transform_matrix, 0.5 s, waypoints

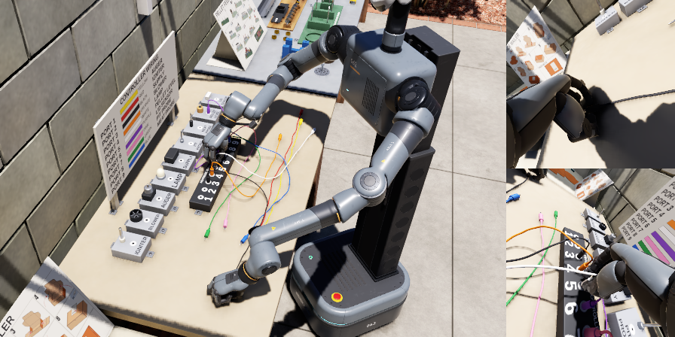R 571 -185 72, 7 2 -100, 93 35 8, 2, tips 17 35 123, 24 55 125, 6 54 125, -14 43 56. L 738 326 -1, 2 -1 -100, -95 33 -2, 10, tips 17 -28 107, 26 -65 109, 6 -44 74, -13 -40 66. Base. Camera 1090 1214 1361, -32 -67 -66, -91 41 3
right matrix: -0.347 0.935 0.074 0.571 0.938 0.346 0.020 -0.185 -0.007 0.077 -0.997 0.072; gripper: 0.002; thumb: 0.017 0.035 0.123; index: 0.024 0.055 0.125; middle: 0.006 0.054 0.125; ring: -0.014 0.043 0.056
left matrix: -0.326 -0.945 0.015 0.738 -0.945 0.326 -0.007 0.326 0.001 -0.017 -1.000 -0.001; gripper: 0.010; thumb: 0.017 -0.028 0.107; index: 0.026 -0.065 0.109; middle: 0.006 -0.044 0.074; ring: -0.013 -0.040 0.066
base: 0.000 0.000 0.000

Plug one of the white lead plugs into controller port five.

right matrix: -0.347 0.936 0.066 0.571 0.938 0.346 0.018 -0.188 -0.006 0.068 -0.998 0.056; gripper: 0.000; thumb: 0.019 0.057 0.116; index: 0.023 0.044 0.121; middle: 0.006 0.042 0.119; ring: -0.013 0.043 0.056
left matrix: -0.312 -0.950 0.013 0.739 -0.950 0.312 -0.007 0.326 0.002 -0.015 -1.000 -0.003; thumb: 0.018 -0.028 0.108; index: 0.026 -0.064 0.109; middle: 0.006 -0.044 0.075
